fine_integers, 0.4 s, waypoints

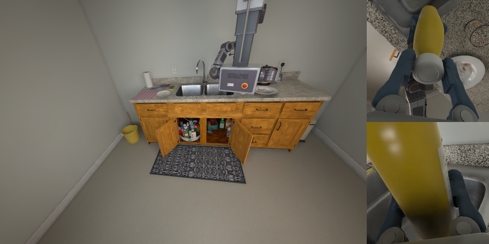R 441 106 1107, 53 85 1, 85 -53 0, 47. L 438 101 1240, 0 0 -100, 86 -51 0, 31. Base. Camera -1174 -134 1567, 69 44 -58, 48 -87 -9
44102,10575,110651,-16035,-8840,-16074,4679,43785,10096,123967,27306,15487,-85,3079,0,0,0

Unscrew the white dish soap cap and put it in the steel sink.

44056,10546,110470,-16096,-8892,-16147,3745,43806,10074,124265,16303,26908,1,9,2,-12,-1
